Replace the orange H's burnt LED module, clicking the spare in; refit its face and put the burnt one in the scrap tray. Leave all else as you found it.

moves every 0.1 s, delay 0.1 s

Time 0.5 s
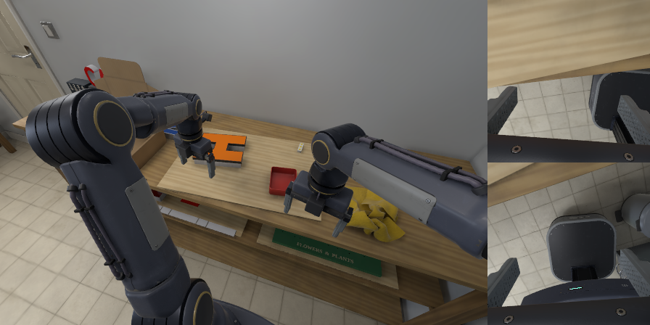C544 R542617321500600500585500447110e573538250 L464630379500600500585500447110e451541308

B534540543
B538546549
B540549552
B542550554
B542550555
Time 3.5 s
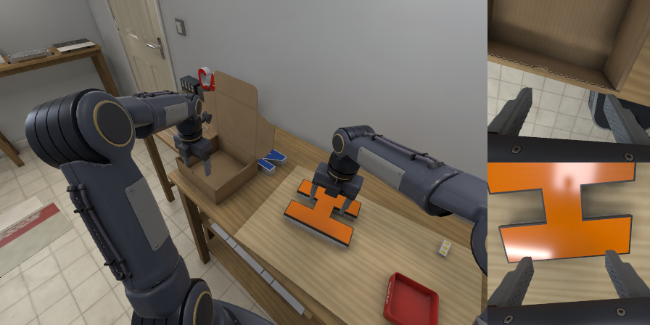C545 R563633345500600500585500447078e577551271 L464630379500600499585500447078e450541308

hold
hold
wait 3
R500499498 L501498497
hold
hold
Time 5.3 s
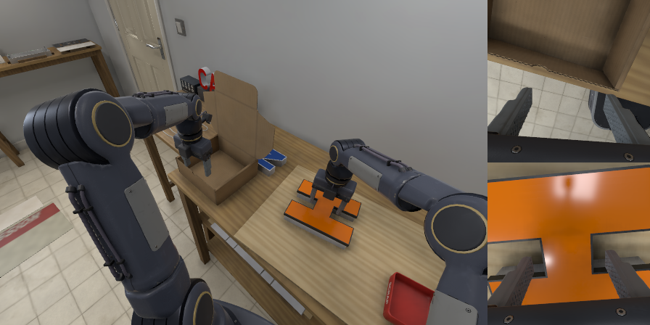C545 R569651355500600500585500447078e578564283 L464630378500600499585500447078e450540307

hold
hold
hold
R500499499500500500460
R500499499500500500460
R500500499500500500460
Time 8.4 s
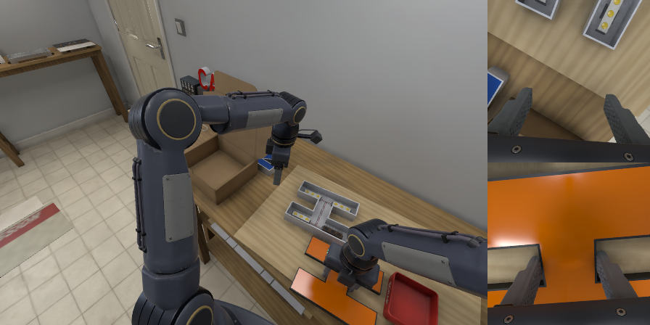C545 R566661302500600500585500447058e583543255 L531627371500600500474500403078e471547324

L532498496500517500500
L529498495500515500500
L522498496500512500500
L515499497501508500500
L508499498501504499500
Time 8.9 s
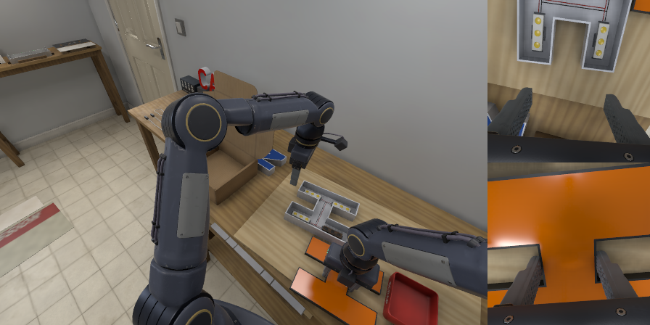C545 R566661302500600500585500447058e582543255 L546627369499600500449499414078e480552329

hold
hold
L499500500500500500500
hold
hold
hold
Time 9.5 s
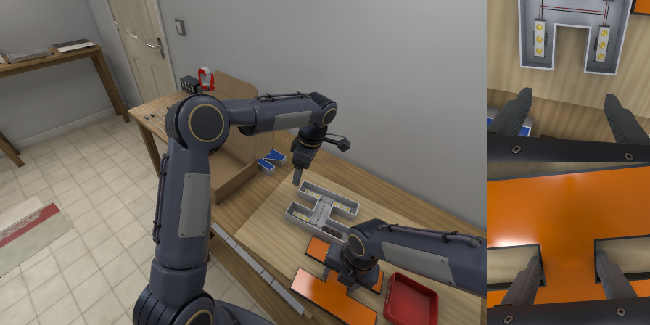C545 R566661302500600500585500447058e583543255 L547627369500600500447500415078e481552329

hold
R499501500 L499499499
hold
hold
hold
R499501499501500500514 L500499499500500500466
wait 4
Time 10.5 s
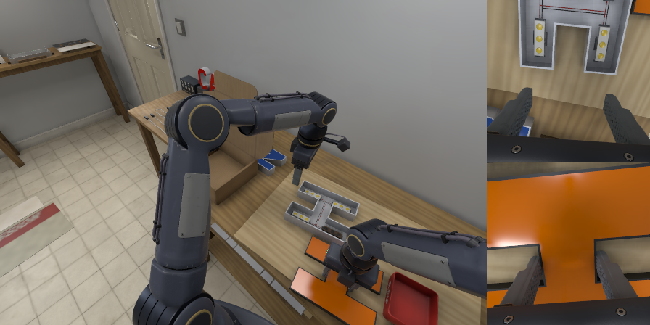C545 R566661302500600500585500447063e582543255 L547627369500600500447500415070e481552329

hold
hold
hold
R500493499 L501503495499500498500
R500482499 L504509487497500495500
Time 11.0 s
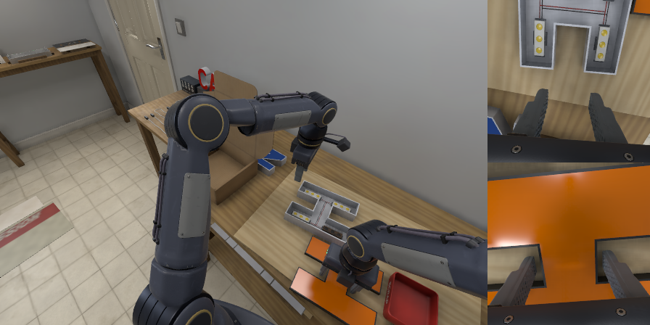C545 R566662302500600500585500447072e582543255 L547627369500600500447500415044e481552329

R501471502500499500500 L508517478494500492500
R502464505 L511524470492500488500
R504468508500495500500 L513528465491500485500
R504480508500488500500 L513527465491500485500
R504490508500482500500 L512524469492500487500
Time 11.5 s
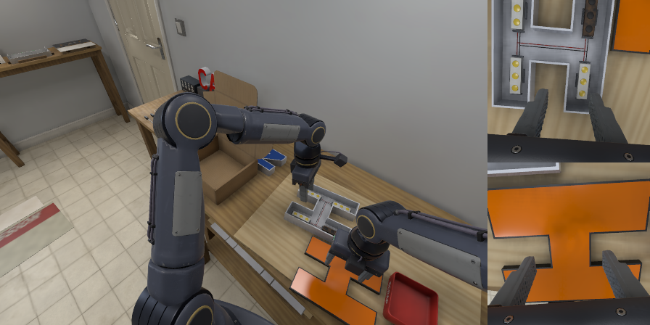C544 R567647305500600501587500451072e583539246 L553638355520597488447500415044e476553330

R504494508500481500500 L509518477494500490500
R504496509500481500500 L504510486496500494500
R504496510500481500500 L501503493
R505497511500481500500 L500500497
R505497512500481500500
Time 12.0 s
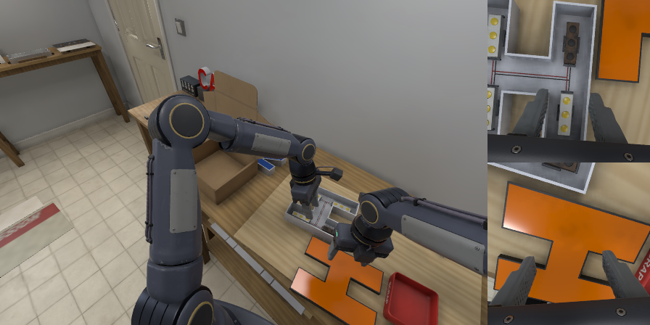C545 R569644310499600500599501485072e586541247 L556645347531593480447500415044e472555333

R505498511500481500500
R505498511500481500500
R506497512501481499500
R506497512501482499500
R505498511500481500500
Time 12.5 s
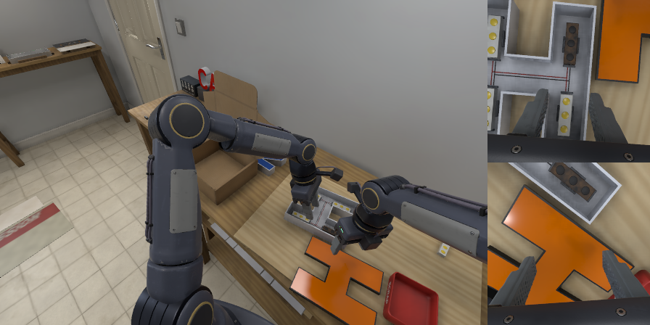C545 R572643317500600500598500520072e589544251 L556645347531593480447500415044e472555333

R505498511500481500500
R506497512500481500500
R505497512500481500500
R505497511501482500500
R505497511501481500500
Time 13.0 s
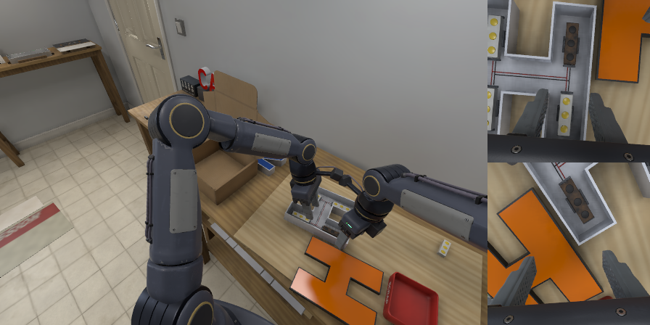C545 R575642324500600500585500553072e592547255 L556645347531593480447500415044e472555333

R506497512500481500500
R505498512500481500500
R505498511500483500500
R505498509500484500500
R503498507500487500500
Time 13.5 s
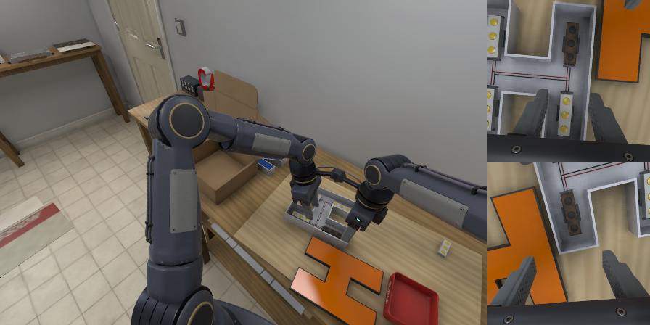C545 R578641330499600500563501578072e595551259 L556645347531593480447500415044e472555333

R502498504501492500500
R501499502501496499500
hold
R499499499500500500500
hold
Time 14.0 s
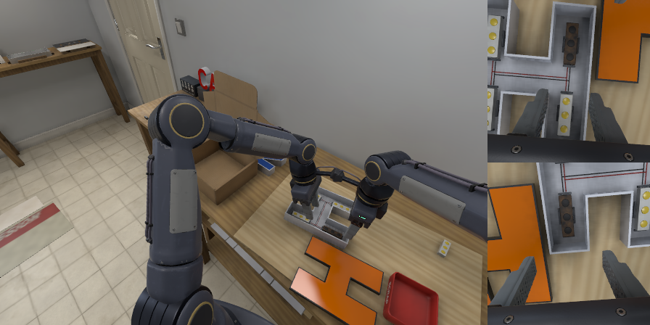C545 R579641332500600500554500584072e596553261 L556645347531593480447500415044e472555333

R500499499
hold
R499500499500500500460
R498501500500500500460 L500501500
R495503502500500500460 L500503500
R494504504 L500505499
R493505504500500500468 L500505499
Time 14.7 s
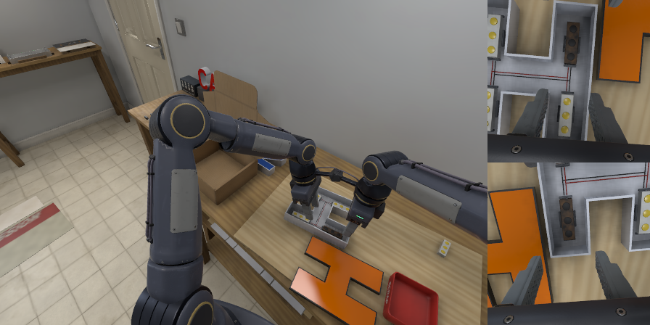C545 R578642333500600500554500584050e596553262 L556646347531593480447500415044e473555333

R492506504 L500505499
R492508504 L500505500
R492509504e501507509 L499506499
R492511504 L500506499
R493512503 L500506499
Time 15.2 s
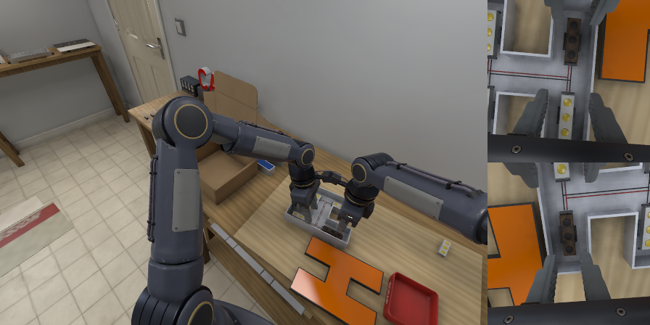C545 R574646336500600500554500584025e595556266 L556650347531593480447500415044e473557334

R495513502 L500505499
R496514501 L500505499
R498514500 L500505499
R499514499 L500505499
R500514499 L500504498
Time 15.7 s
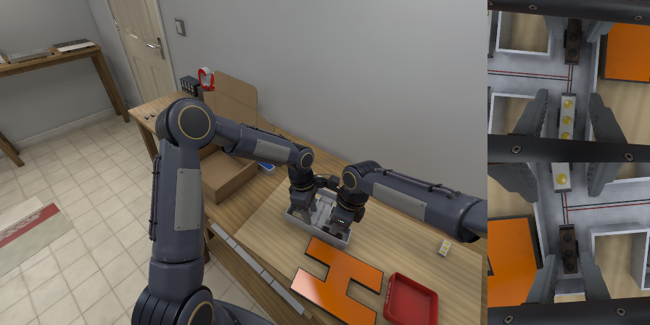C545 R572654337500600500554500584025e594559270 L556652347531593480447500415044e474558335

R500514499 L500506498
R500512499 L501508498
R500507500
R501502500
hold
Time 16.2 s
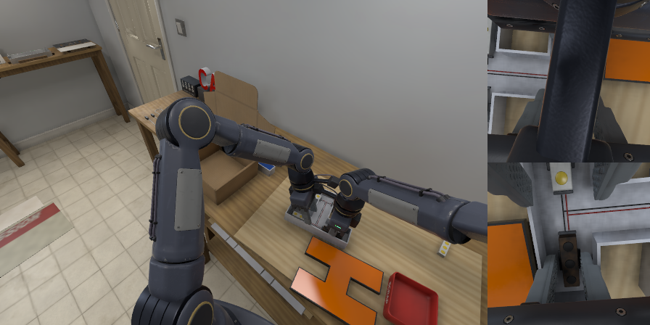C544 R572660337500600500554500584025e595562273 L557653347532593481447501415044e475558336

hold
hold
hold
hold
R500498500
hold
L501508498
hold
hold
R501500499500500500475
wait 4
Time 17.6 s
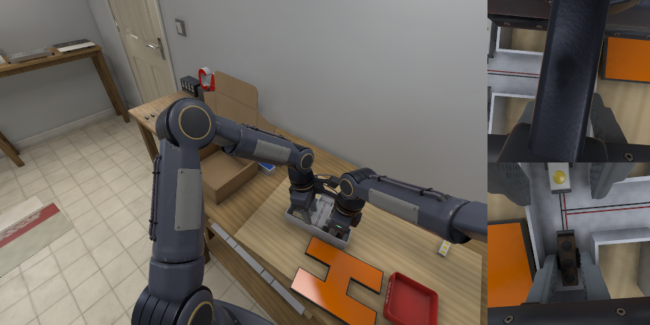C544 R572659338500600500554500584025e595562273 L557653348532593481447501415044e475558336

hold
hold
hold
R500497499
R500494499
R500487499
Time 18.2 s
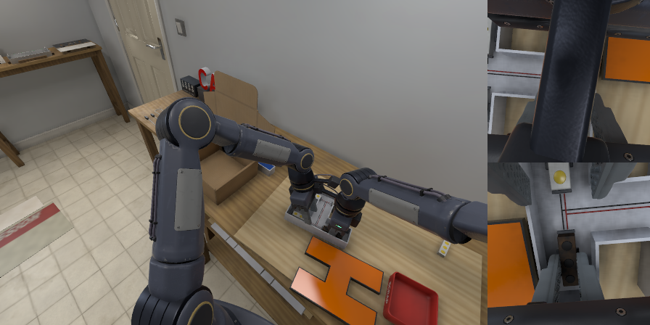C544 R572659337500600500554500584017e595562273 L557653347532593481447501415044e475558336

R500483500
R500479500
R500477499
R501482499
R501491499
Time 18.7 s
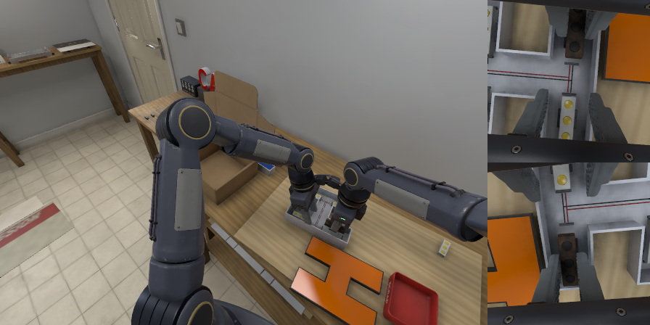C544 R572649337500600500554500584017e594558270 L557653348532593481447501415044e475558336

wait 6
R500500499
hold
hold
hold
R500492499 L498500499
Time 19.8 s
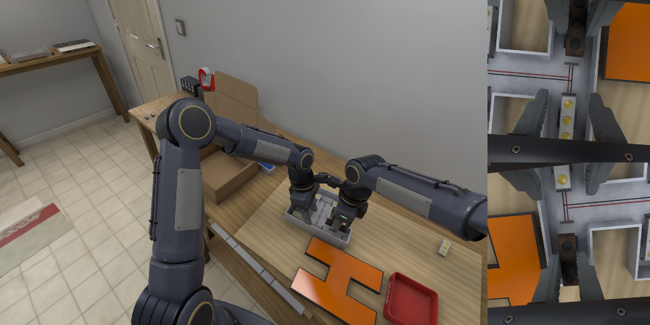C544 R572648337500600500554500584017e594558269 L557653348532593481447501415044e475558336

R500485499 L495490501
R500482499 L492478503
R499484498 L490470504
R499490498 L491472504
L493480503
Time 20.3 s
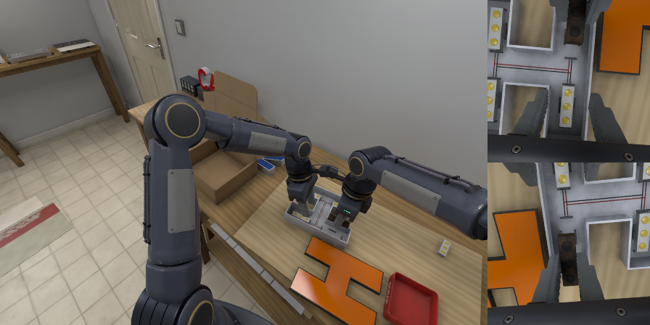C545 R572641337500600500554500584017e593555266 L553643349531593480447500415044e471555333

L497490501
hold
hold
hold
hold
B500496496
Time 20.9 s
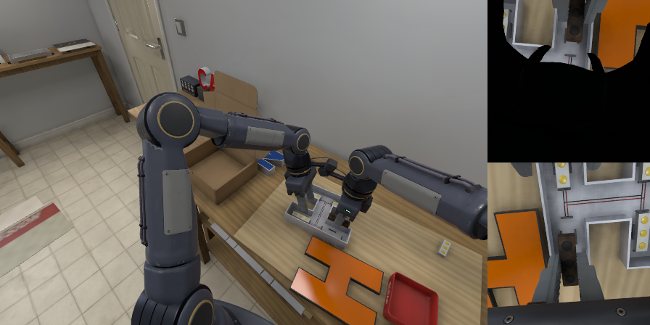C545 R572641337500600500554500584017e593555266 L552640350531593480447500415044e469553331

B501486485
L501499498 B501471470
B501457456
B501447445
B501442440
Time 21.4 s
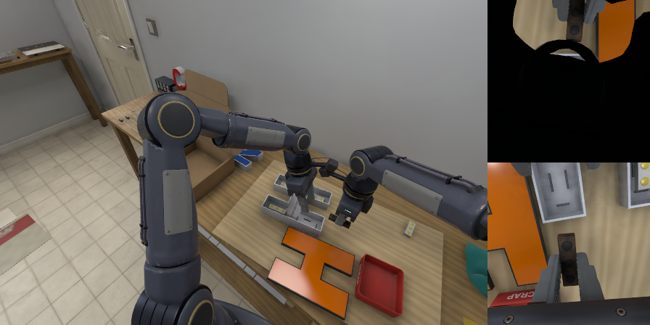C545 R573641336500600500554500584017e591555269 L552640349531593480447500415044e465553331

B501441438
B501446443
B501454451
B501466464
B501481479
